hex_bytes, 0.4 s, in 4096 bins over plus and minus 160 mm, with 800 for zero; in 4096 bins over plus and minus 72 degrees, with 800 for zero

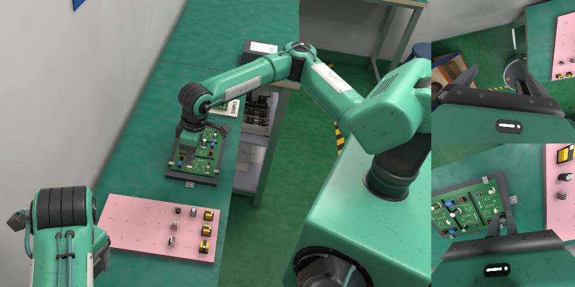R 19 838 897, 1 100 -1, -21 -1 -98, 14. L -160 691 386, 0 100 0, 49 0 87, 110. Camera 915, 7 65 76, 99 -11 0

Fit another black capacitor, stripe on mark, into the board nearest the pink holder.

7E074C905803801782FF28018057FF800800800000
